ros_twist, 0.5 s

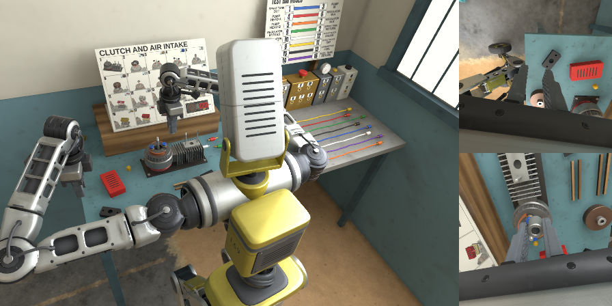R 466 36 957, 0 -1 -100, -100 4 0, 21. L 286 375 978, 0 0 -100, 97 -26 -1, 23. Base. Camera -381 362 1696, 60 -42 -68, -49 -87 10

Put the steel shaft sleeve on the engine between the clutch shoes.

right_twist: {linear: {x: 0.038, y: 0.082, z: -0.035}, angular: {x: 0.00, y: 0.01, z: -0.04}}
right_gripper: {position: 0.000}
left_twist: {linear: {x: 0.000, y: 0.000, z: 0.000}, angular: {x: 0.00, y: 0.00, z: 0.00}}
left_gripper: {position: 0.023}
cmd_vel: {linear: {x: 0.000, y: 0.000}, angular: {z: 0.000}}
